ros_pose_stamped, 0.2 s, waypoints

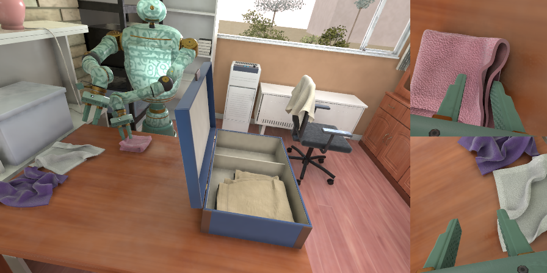R 702 -109 222, 51 -16 -85, -29 -96 0, 47. L 541 -23 45, 38 34 -86, 1 -93 -36, 32. Base. Camera 1522 432 709, -85 -2 -52, -8 99 9
right_pose: {position: {x: 0.7018, y: -0.1092, z: 0.2219}, orientation: {x: 0.950, y: -0.143, z: 0.275, w: 0.041}}
right_gripper: {position: 0.0468}
left_pose: {position: {x: 0.5409, y: -0.0226, z: 0.0447}, orientation: {x: -0.965, y: 0.031, z: -0.189, w: 0.182}}
left_gripper: {position: 0.0323}
base: {forward: 0.0000, left: 0.0000, turn_left: 0.000}

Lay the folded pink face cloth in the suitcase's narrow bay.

right_pose: {position: {x: 0.7018, y: -0.1090, z: 0.2219}, orientation: {x: 0.950, y: -0.143, z: 0.275, w: 0.041}}
left_pose: {position: {x: 0.5378, y: -0.0222, z: 0.0572}, orientation: {x: -0.967, y: 0.029, z: -0.187, w: 0.172}}
left_gripper: {position: 0.0443}
base: {forward: 0.0001, left: -0.0001, turn_left: 0.000}
